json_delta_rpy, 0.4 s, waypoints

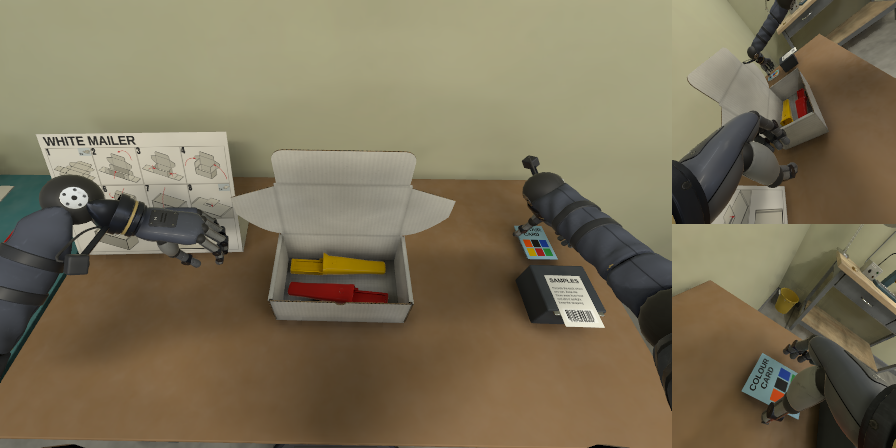R 595 -522 843, 11 0 -99, -2 -100 0, 93, tips 15 -7 125, 21 101 126, 4 101 125, -12 102 122, -28 101 104. L 437 249 973, 2 -16 -99, -16 97 -16, 30, tips 15 -24 125, 21 -69 125, 4 -69 125, -13 -70 122, -28 -72 109. Base. Head 0 52. Camera 125 0 1483, 62 0 -79, 0 -100 0

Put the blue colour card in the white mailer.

{"right": {"position": {"x": -0.5, "y": 0.1, "z": -25.6}, "thumb": {"thumb_x": 0.0, "thumb_y": -0.2, "thumb_z": 0.2}, "index": {"index_x": -0.1, "index_y": -0.1, "index_z": 0.0}, "middle": {"middle_x": 0.1, "middle_y": -0.2, "middle_z": 0.8}, "ring": {"ring_x": 0.1, "ring_y": 0.4, "ring_z": 0.5}, "little": {"little_x": 0.1, "little_y": 0.4, "little_z": 0.2}}, "left": {"position": {"x": 0.0, "y": -0.1, "z": 0.0}, "thumb": {"thumb_x": 0.1, "thumb_y": 0.0, "thumb_z": 0.0}, "middle": {"middle_x": 0.0, "middle_y": 0.1, "middle_z": 0.1}, "ring": {"ring_x": 0.1, "ring_y": 0.7, "ring_z": 0.0}, "little": {"little_x": 0.1, "little_y": 0.0, "little_z": 0.0}}, "head": {"pan": 0.2, "tilt": -0.2}}
